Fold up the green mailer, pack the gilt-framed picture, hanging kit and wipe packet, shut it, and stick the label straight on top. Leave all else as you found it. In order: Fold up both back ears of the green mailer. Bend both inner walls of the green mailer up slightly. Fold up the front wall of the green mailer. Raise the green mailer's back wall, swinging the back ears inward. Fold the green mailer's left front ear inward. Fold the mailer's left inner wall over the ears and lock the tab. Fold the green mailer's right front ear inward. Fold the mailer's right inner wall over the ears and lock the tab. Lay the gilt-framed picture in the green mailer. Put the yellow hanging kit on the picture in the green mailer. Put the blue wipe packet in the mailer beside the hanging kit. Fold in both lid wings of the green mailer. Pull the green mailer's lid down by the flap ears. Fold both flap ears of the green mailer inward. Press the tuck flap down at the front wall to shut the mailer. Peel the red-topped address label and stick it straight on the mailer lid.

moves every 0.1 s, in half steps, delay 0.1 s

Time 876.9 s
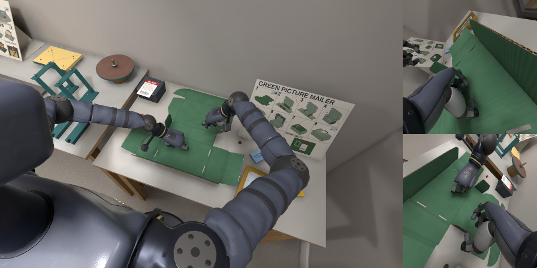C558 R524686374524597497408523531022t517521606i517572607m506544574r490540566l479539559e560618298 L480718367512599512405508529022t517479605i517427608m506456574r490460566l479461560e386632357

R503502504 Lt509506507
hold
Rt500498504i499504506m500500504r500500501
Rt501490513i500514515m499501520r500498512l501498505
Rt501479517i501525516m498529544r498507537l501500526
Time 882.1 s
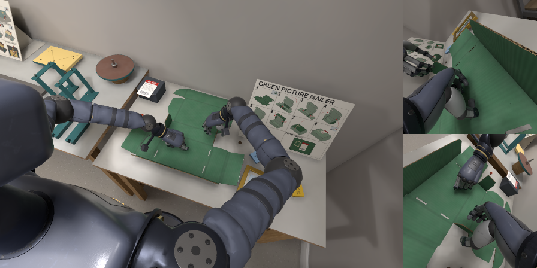C558 R524694374525597497408524531045t515518625i521575625m504581625r488581622l473584609e558622299 L480718366512599512405508529022t517479605i517427608m506456574r490460566l479461560e386632357

R503528506t500508500i500495500m500488500r500488500l500489500
R501526504t500503500i500497500m500495500r500495500l500495500
R501526504i500499500m500498500r500496500l500495500
R503518504t501507498i500495499m500499499l500497500
Rt500502500i500499500m500497500
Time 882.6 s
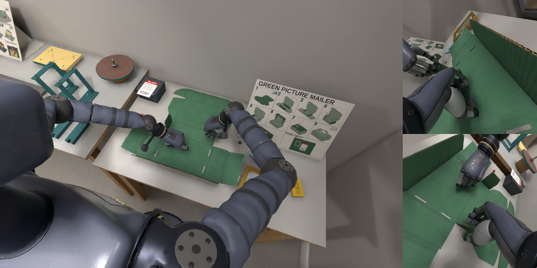C558 R524700374525597497408524531024t515527625i521565625m504567625r488567622l472570609e556625299 L480718366512599512405508529022t517479605i517427608m506456574r490460566l479461560e386632357

Rt500507498i500497499m500498499
Rt501512496i500494498m500496499
Rt500502500i500497500m500497500r500496500l500496500
Ri500499501m500497501r500495500l500495500
Rt499496503i500500502m500497501r500495500l500495500
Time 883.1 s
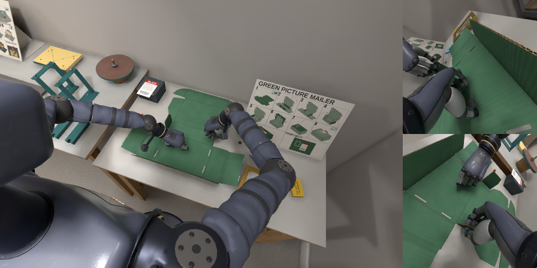C558 R524701374525597497408524531009t516536623i521559624m504563625r488563622l472565609e556625299 L480718366512599512405508529022t517479605i517427608m506456574r490460566l479461560e386632357

Rt500500501i500497500m500496500r500495500l500494500
Rt500503500i500495500m500495500r500495500l500494500
Rt500505500i500495500m500495500r500495500l500494500 Lt508505507
Ri500496500m500495500r500495500l500494500
Rt500504500i500495500m500495500r500495500
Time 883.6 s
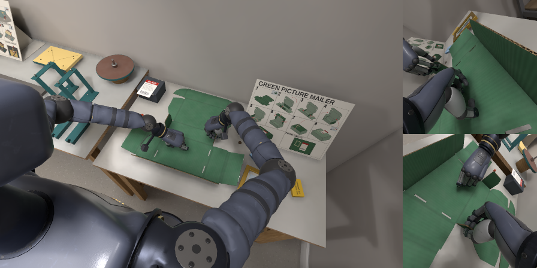C558 R524701374525597497408524531004t515537624i521555626m504556625r488555622l472556609e556625299 L480718366512599512405508529022t517479605i517427608m506456574r490460566l479461560e386632357

Rt500499500i500499500m500495500
Rt502517493i499491496m500497498r500496500l501497500
Rt504535482i499483491m501494495
Rt507545472i498477487m501490493r501493497
Rt507542474r502491495
